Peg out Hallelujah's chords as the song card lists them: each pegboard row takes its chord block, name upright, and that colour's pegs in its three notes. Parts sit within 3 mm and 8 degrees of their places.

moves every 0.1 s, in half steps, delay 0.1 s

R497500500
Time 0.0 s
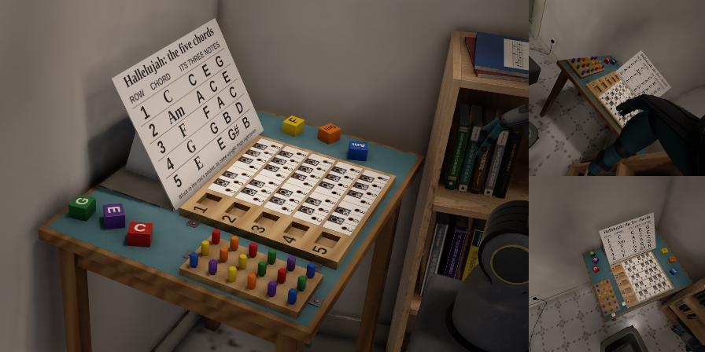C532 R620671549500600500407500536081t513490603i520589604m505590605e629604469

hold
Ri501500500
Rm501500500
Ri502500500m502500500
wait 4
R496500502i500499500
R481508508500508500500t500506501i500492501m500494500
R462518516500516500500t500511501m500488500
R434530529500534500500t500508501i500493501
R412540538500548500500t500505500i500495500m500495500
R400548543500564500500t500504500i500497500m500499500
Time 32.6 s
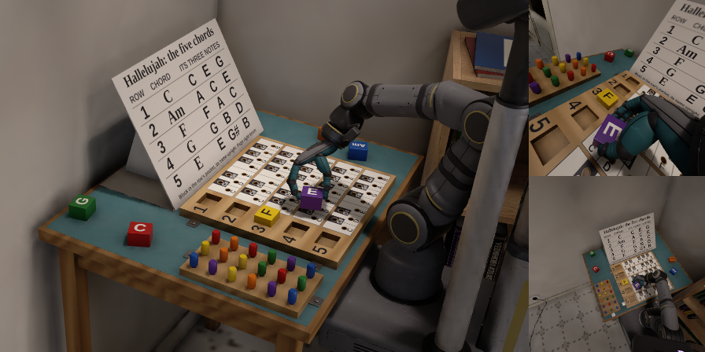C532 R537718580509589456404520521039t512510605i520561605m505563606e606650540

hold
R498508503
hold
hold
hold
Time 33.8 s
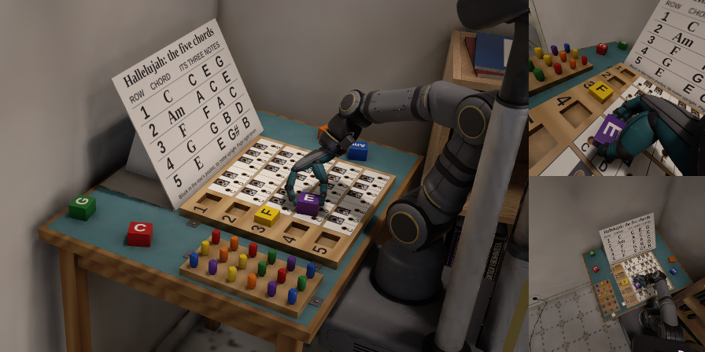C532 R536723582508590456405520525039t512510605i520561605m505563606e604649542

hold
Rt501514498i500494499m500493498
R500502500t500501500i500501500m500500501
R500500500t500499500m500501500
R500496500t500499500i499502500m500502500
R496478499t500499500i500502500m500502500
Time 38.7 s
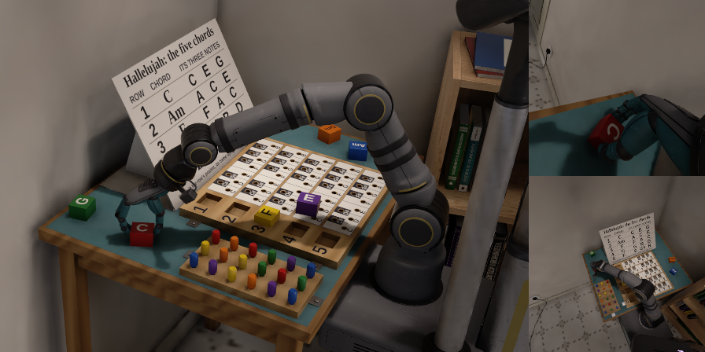C532 R454726554500600500400500502041t513512604i520565605m505566605e555655563

R502486501t501517497i500492499m500493498
R502470501t501517497i500491499m500492498
R504454505499498502500
R517440521498486503500i499490499
R535434541496470502500
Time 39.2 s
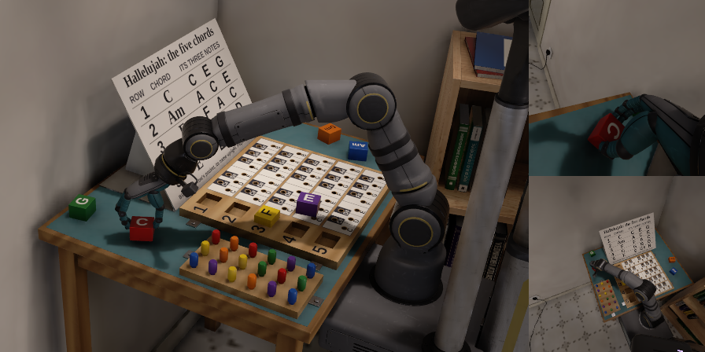C532 R455722554500600500400500501039t513514604i520565605m506566605e556654563

R553448558493452503500
R558466564492438504500e548492564
R560484565488430507500
R555492564487426505500
R555496562485426504500
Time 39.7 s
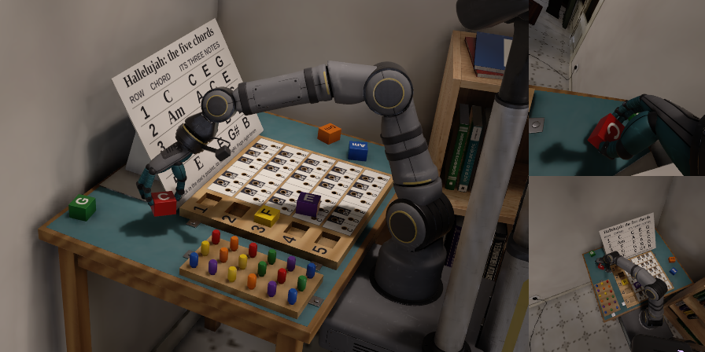C532 R465714565498600495406497466039t512513604i520565605m506565605e565652572

R555496562485424504500
R555498564486424503500
R559500567484426502500
R561508571487430498500
R561516571488436497500
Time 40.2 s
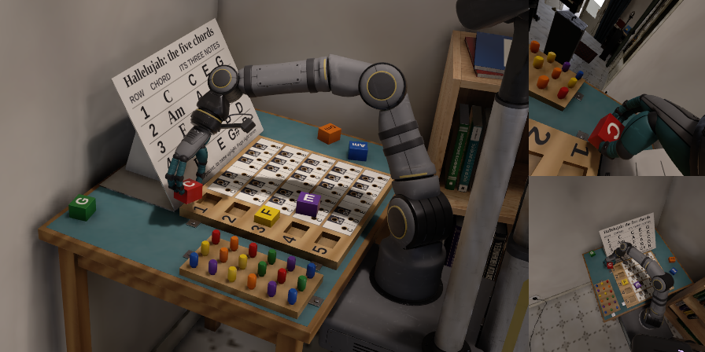C532 R476713577501599485435489425039t512513604i520565605m506565605e567658588

R550528558492452497500
R535534538
R518528520497486498500
hold
R502506504
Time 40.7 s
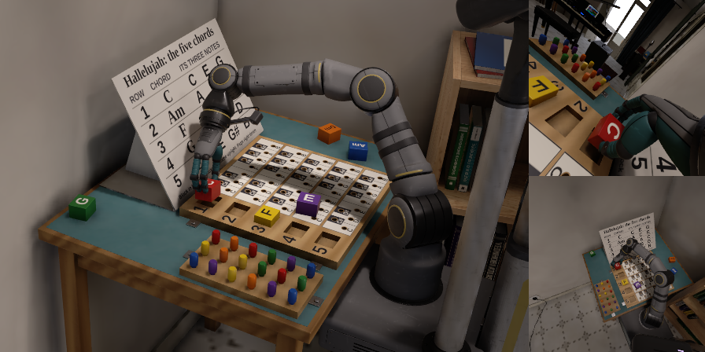C532 R485718586506598481457486411039t512513604i520565605m506565605e565666596

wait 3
R500500500
hold
hold
R499502497498506496500
R501502496496512495500
R501504496t503517497
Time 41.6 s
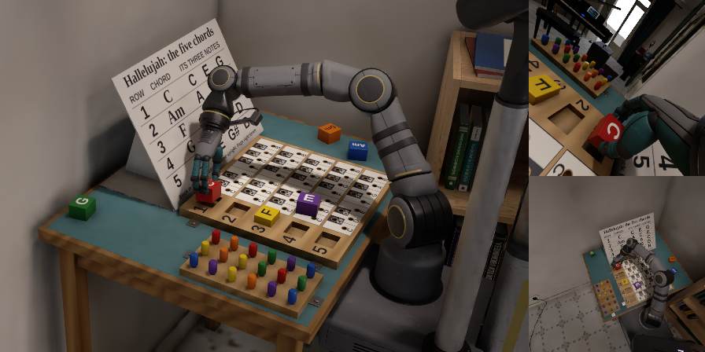C532 R485719586507598481457486411039t512513604i520565605m506565605e564666597

R501506498
R500508500
R499508502
R498508506
R496506509
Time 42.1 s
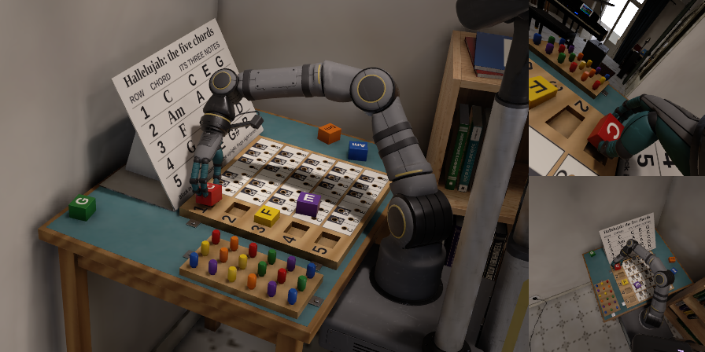C532 R485720585508598479452485413039t514513604i520565605m506565605e565666597

R496504509504500501500
R498502506508500503500
R501504498517500507500t500517497
R505506493522500510500
R505510489527500511500
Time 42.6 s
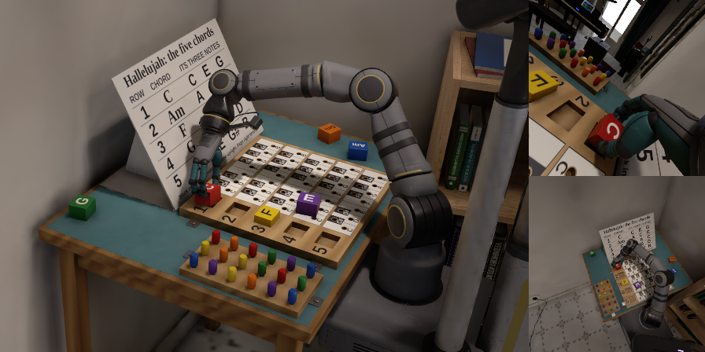C532 R484721587507598483452488413039t514513604i520565605m506565605e565666597

R505514489525500510500
R501518491
R500520493
R499516494503500499500i499492499m499495500
hold
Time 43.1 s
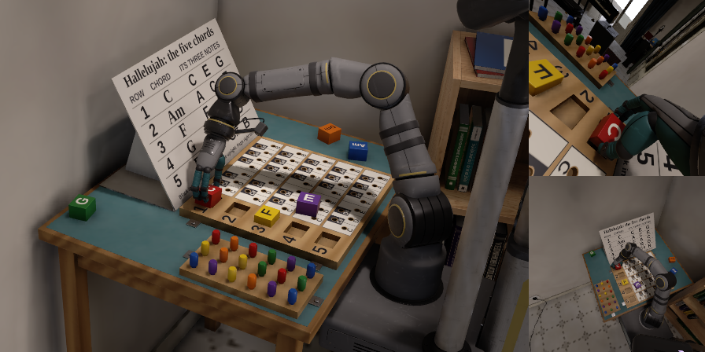C532 R485723585501600497453498412040t513511604i520563605m506564604e568660592

hold
hold
hold
R500496500t502527494i499490498m500492498
R502488501500500500500t502528494i499489498
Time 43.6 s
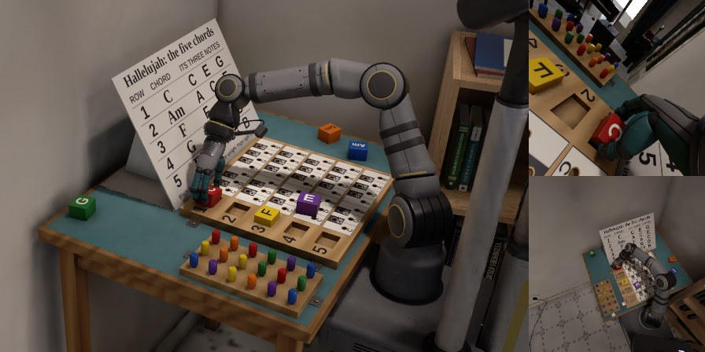C532 R485724585501600498452498412040t513511604i520563605m505564605e568660592

R501480503
R501476503m500490498
R499480502
hold
hold
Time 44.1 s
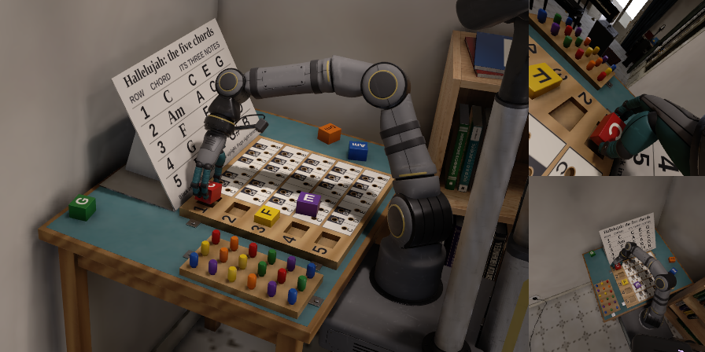C532 R485721585501600498452498412039t512513605i520564606m505565606e569659591

hold
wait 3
R505482503500504500500
R508468506500510500500
R515464510504530498500
R518472512507550497500
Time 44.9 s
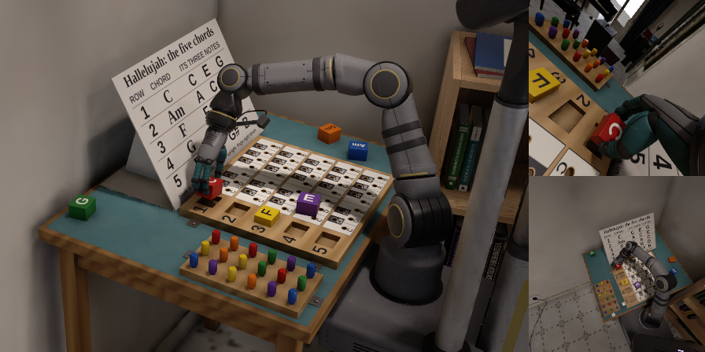C532 R486717586501600498450499414039t512513605i520565606m505565606e570658590

R520484514508566496500
R520490514508572496500
R517494514507574493500
R517496514507576493500
R517496514507576493500
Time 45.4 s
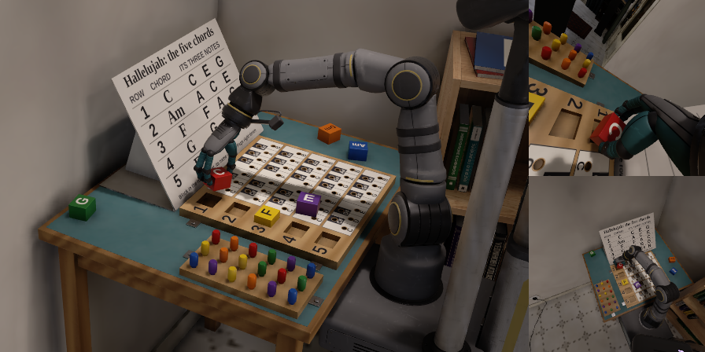C532 R490714588505600502417505445039t512513605i520565606m505565606e577650576

R517496514507574493500
R516496516506574492500
R518498517504574491500
R520500516501574491500
R525502520501572491500
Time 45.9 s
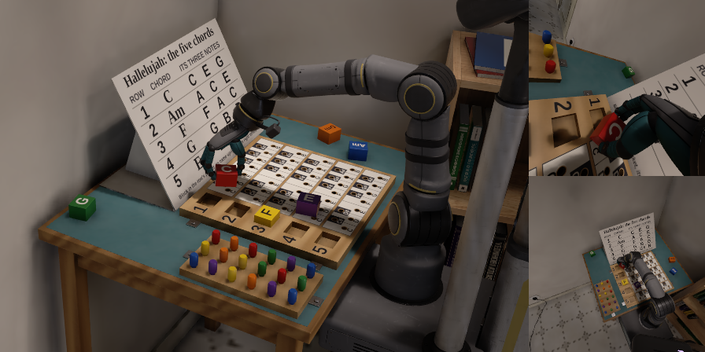C532 R494714592512599501401512500039t512513605i520565606m505565606e581646558

R539514531502556494500
R551526539501536496500
R546538536
R530542523
R514532512501502498500
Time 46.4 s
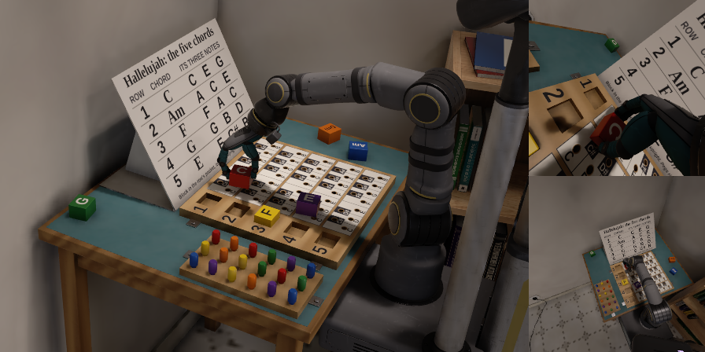C532 R502718597515599498404515525039t512513605i520565606m505565606e582646552

hold
hold
R502502501
hold
hold
hold
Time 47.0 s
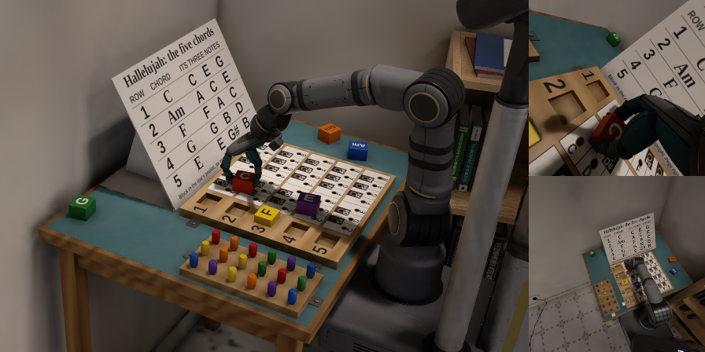C532 R503722598515599498405515526039t512513605i520565606m505565606e582646553

R499504502
R497506501
R499508502t503525493i499486497m500489496
R499506502
hold
hold
